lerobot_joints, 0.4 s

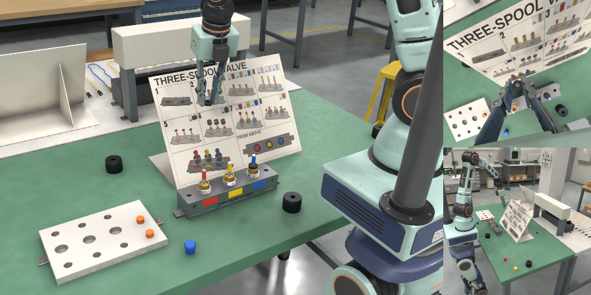R joints -38 16 -7 112 -8 42 45, 458 216 243, 22 -2 -98, -15 -99 -1, 22. Torso joints 444. Base. Camera -436 733 695, 73 -46 -50, -52 -85 2
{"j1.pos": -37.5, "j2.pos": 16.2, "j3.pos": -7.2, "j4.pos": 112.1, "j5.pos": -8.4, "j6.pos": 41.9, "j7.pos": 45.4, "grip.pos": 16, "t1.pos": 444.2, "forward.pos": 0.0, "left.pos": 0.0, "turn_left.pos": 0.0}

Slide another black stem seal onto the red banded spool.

{"j1.pos": -46.8, "j2.pos": 16.6, "j3.pos": -4.8, "j4.pos": 121.5, "j5.pos": -12.8, "j6.pos": 33.4, "j7.pos": 55.8, "grip.pos": 14, "t1.pos": 444.2, "forward.pos": -0.1, "left.pos": 0.0, "turn_left.pos": 0.0}
